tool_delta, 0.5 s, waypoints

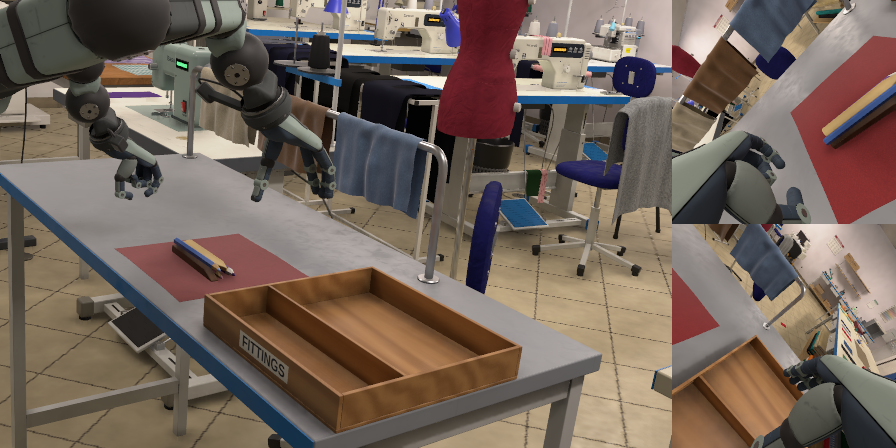R -34 311 1124, 0 100 0, 80 0 60, 81, tips 13 -10 103, 18 89 104, 3 90 105, -11 90 102. L -306 442 1460, 0 100 -1, -65 -1 -76, 15, tips 14 -20 90, 14 -59 91, 6 -36 62, -8 -34 55. Base. Camera 1354, 3 30 95, 100 -9 0

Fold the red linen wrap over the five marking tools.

R500500500500500500500 L500500500500500500559t501529514i502472513m498457544r498463547 B500500500
